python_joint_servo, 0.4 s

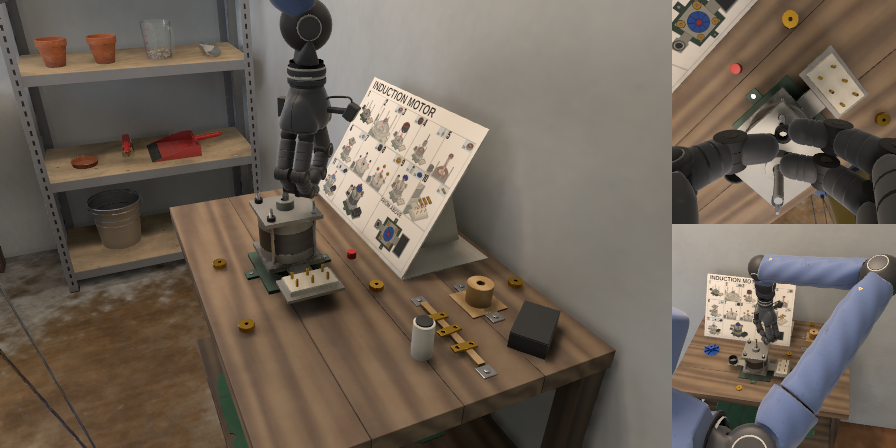R joints 122 27 -116 112 -70 22 -57, 697 -87 170, -1 0 -100, -65 -76 1, 4, tips 0 -16 159, 15 13 161, -15 8 159. Torso joints 624. Base. Camera 481 -881 542, 28 84 -47, 95 -31 0
arm.servo_j([2.123, 0.476, -2.019, 1.956, -1.230, 0.386, -0.996])
arm.gripper.move(0.004)
arm.move_thumb(0.000, -0.016, 0.159)
arm.move_index(0.015, 0.013, 0.161)
arm.move_middle(-0.015, 0.008, 0.159)
torso.move(0.624)
base.move(0.000, 0.000, 0.000)

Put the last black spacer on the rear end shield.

arm.servo_j([2.116, 0.475, -2.023, 1.949, -1.227, 0.381, -1.005])
arm.gripper.move(0.000)
arm.move_thumb(0.000, -0.013, 0.157)
arm.move_index(0.015, 0.007, 0.158)
arm.move_middle(-0.015, 0.007, 0.159)
